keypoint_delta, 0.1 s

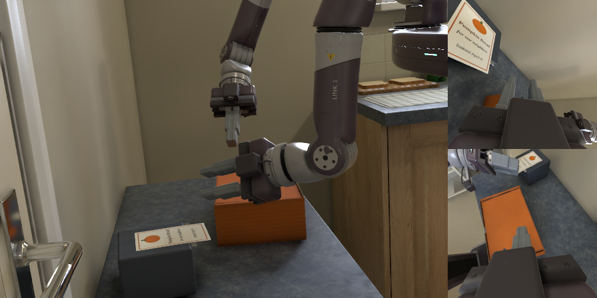R -5 242 1122, -12 71 -69, -98 0 17, 0. L -48 268 900, -87 26 42, 3 -82 57, 30. Base. Camera 398, -2 23 97, 100 9 0

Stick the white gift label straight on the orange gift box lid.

R500500500 L519514501477485453490493469 B500500500
